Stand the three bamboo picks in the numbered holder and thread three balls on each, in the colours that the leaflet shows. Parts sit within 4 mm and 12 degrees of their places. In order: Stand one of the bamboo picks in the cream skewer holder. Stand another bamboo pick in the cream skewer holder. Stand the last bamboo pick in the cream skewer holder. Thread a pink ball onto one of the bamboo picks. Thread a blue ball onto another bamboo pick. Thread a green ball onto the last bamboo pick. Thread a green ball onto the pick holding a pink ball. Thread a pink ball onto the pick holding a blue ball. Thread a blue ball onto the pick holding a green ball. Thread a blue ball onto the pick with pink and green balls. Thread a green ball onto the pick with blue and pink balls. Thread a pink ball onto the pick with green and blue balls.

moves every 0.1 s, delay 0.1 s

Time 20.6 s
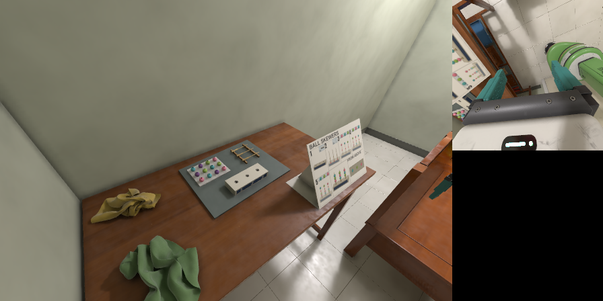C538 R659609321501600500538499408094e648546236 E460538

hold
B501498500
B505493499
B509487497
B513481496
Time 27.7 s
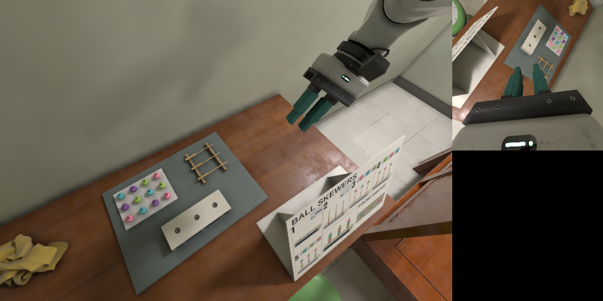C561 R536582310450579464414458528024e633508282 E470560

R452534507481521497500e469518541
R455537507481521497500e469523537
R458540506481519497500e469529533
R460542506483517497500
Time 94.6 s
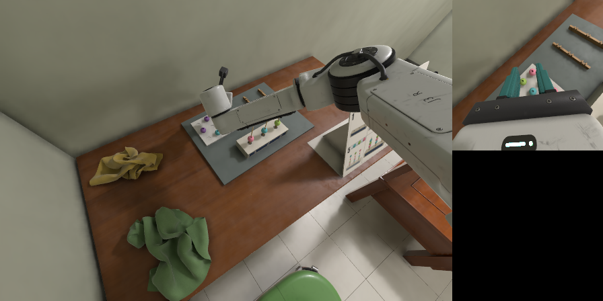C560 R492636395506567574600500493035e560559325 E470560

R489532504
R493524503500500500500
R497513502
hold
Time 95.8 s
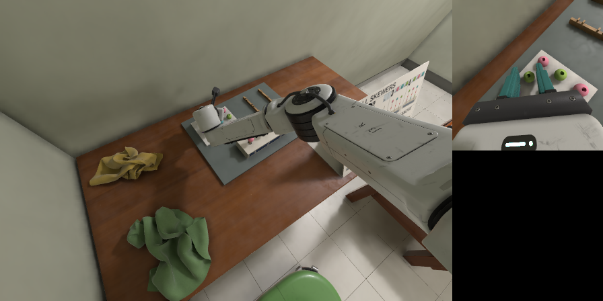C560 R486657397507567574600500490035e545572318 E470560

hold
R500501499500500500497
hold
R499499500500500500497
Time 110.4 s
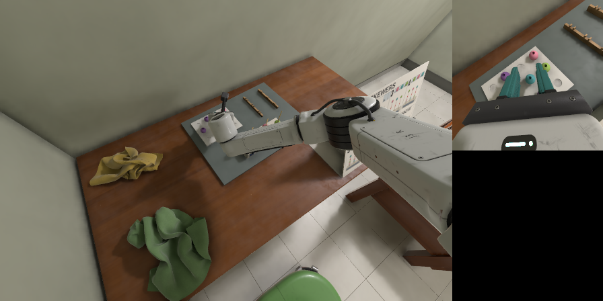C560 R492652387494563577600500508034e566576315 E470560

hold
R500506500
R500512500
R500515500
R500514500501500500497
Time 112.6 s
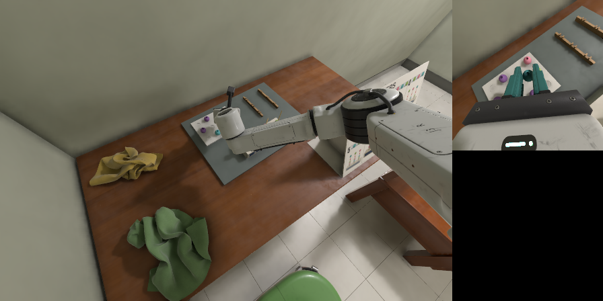C560 R499642386494562578600500508022e574572316 E470560

R545469491
R548473490
R550477490
R551480490
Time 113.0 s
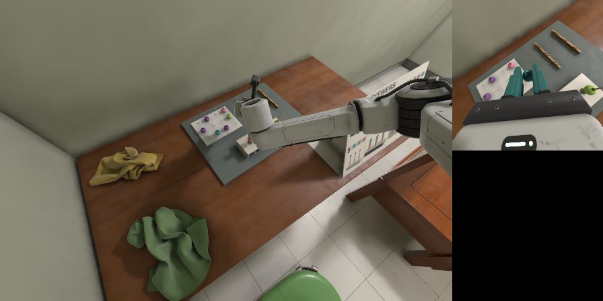C560 R518629382494562578600500508022e595563313 E470560

R552482489
R552485489
R547490490
R540495491
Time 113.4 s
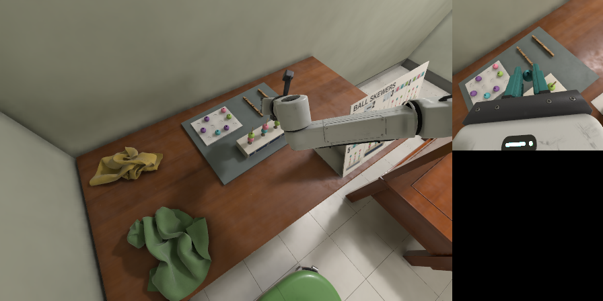C560 R540622377494562578600500508022e614555304 E470560

R530499494
R520502496
R510502498
hold
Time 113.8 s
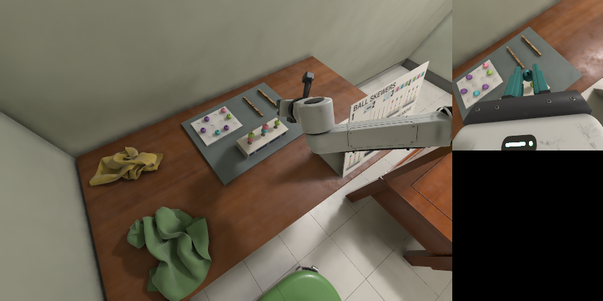C560 R551622375494563578600500508022e624551296 E470560

hold
R500500500
hold
R500502500
R500505500
R500507500
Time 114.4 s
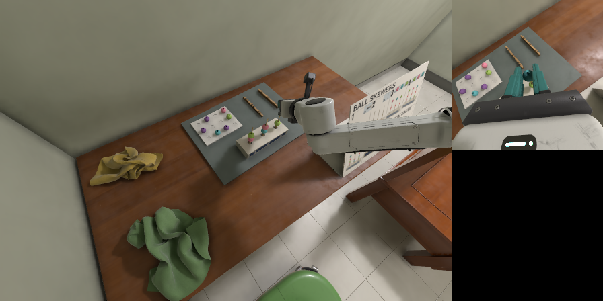C560 R552623375494563578600500508022e624551295 E470560

R500509500
R500511499
R500514499
R500516500
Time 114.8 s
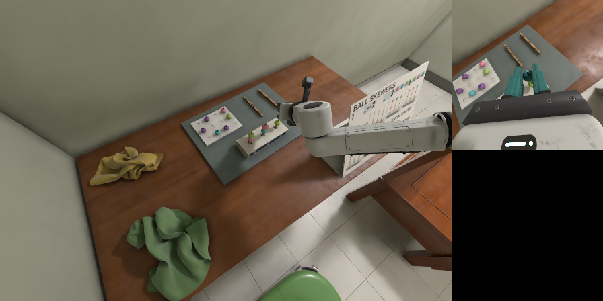C560 R552627375494563578600500508022e623554295 E470560

R500520500
R500522500
R501523500
R500519500
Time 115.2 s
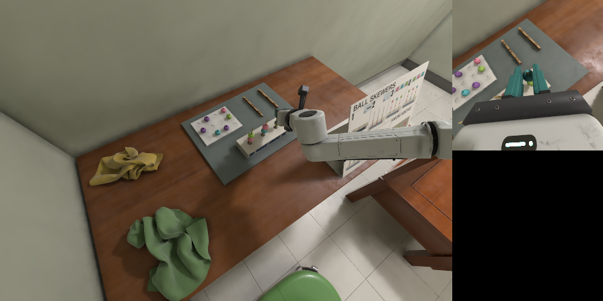C560 R552635375494563578600500508022e621560294 E470560

R500512499
R500505500500500500512
hold
R500500500
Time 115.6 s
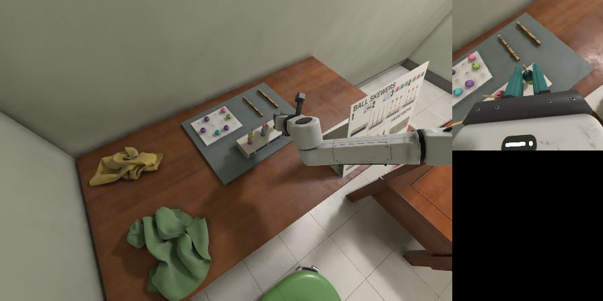C560 R552641375494563578600500508022e620564293 E470560

hold
hold
hold
hold
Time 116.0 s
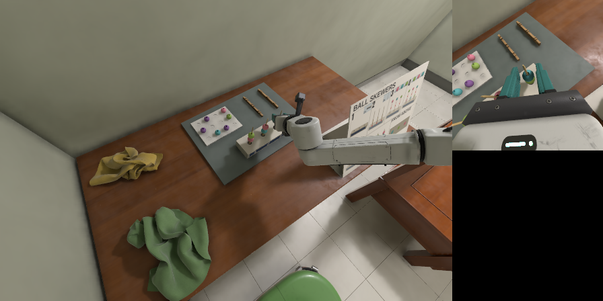C560 R552641375494563578600500508034e620564293 E470560

hold
R500484499
R499468499
R495454500
R489448500
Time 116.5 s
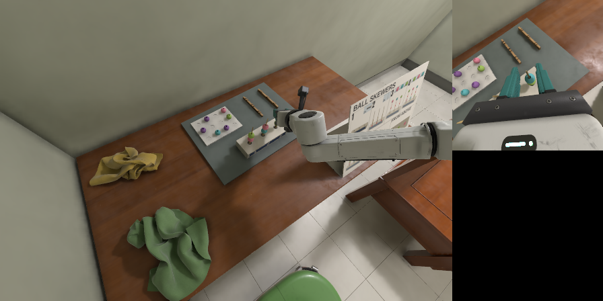C560 R551632375494563578600500508034e622560294 E470560

R478448499
R467454498
R456466498
R449478497
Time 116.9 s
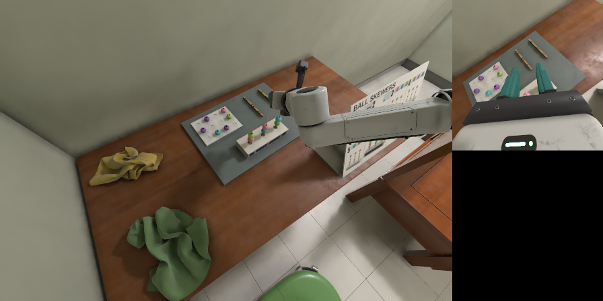C560 R540611374494563578600500508034e621546301 E470560

R445493497
R443505497499500500500
R446517497
R450526497
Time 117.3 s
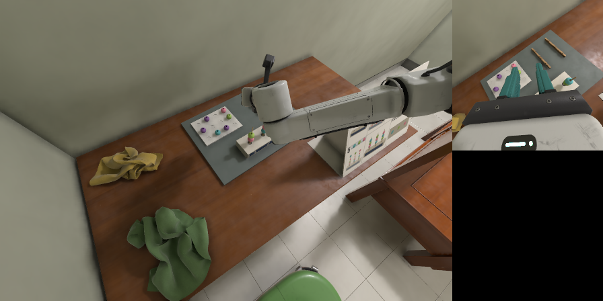C560 R517610373494563577600500508034e604548314 E470560

R455535497
R460541497500500500500
R466547497
R472550498499500500500
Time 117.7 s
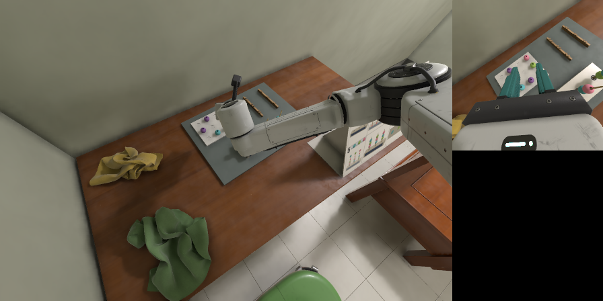C560 R499626372494564577600500508034e585560319 E470560

R479550498
R485546499
R491538499
R495528500
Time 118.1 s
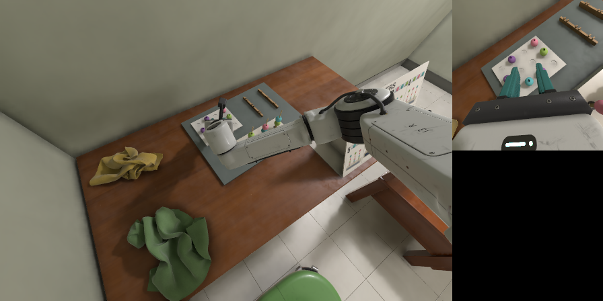C560 R490646371495564576600500507034e571573317 E470560

R498516500
hold
hold
hold
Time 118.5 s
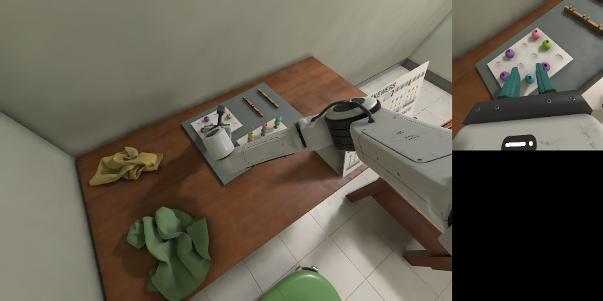C560 R489652371494564576600500508034e568577315 E470560

R500505500
R500511500
R500514500
R501513500500500500497
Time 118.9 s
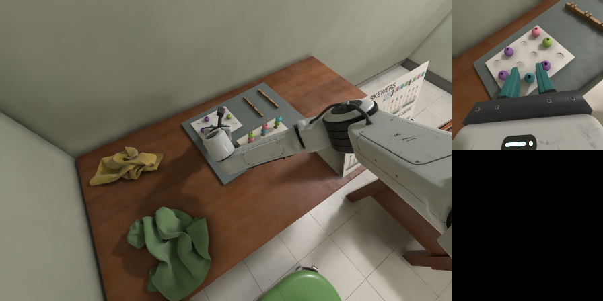C560 R489655371494564576600500508034e567578314 E470560

R501511499
R500507500
hold
R499500500500500500497
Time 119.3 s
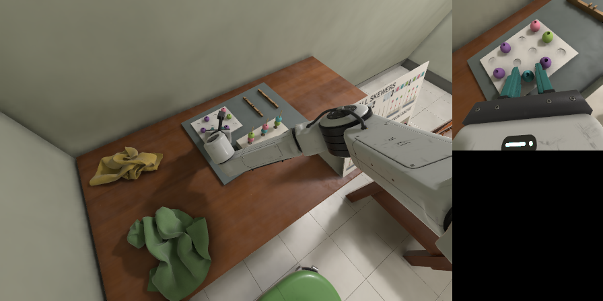C560 R490659372494564576600500508031e566580313 E470560

R500500499
R500500499500500500497
hold
R500499500500500500497
